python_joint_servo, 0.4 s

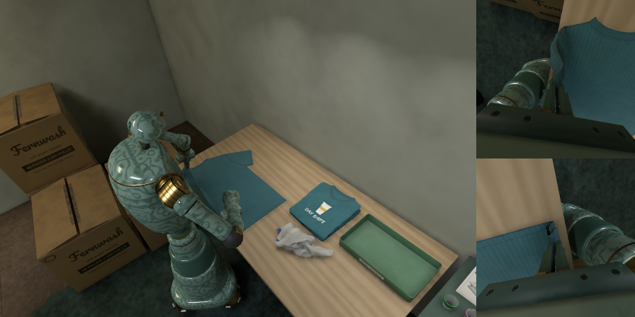R joints 31 41 -74 110 79 -101 4, 253 -175 76, -17 0 -99, -98 -6 17, 4. L joints 10 69 -42 130 93 -105 -2, 222 315 176, -17 0 -98, 98 6 -17, 4. Torso joints 492. Base. Camera -46 -1101 1428, 31 68 -67, 84 -52 -14
right.servo_j([0.539, 0.713, -1.299, 1.913, 1.385, -1.767, 0.064])
right.gripper.move(0.004)
left.servo_j([0.171, 1.201, -0.738, 2.273, 1.621, -1.827, -0.027])
left.gripper.move(0.004)
torso.move(0.492)
base.move(0.000, 0.000, 0.000)

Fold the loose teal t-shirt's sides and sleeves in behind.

right.servo_j([0.603, 0.649, -1.289, 1.761, 1.535, -1.810, -0.010])
right.gripper.move(0.005)
left.servo_j([0.403, 1.019, -0.796, 1.974, 1.822, -2.038, -0.081])
left.gripper.move(0.005)
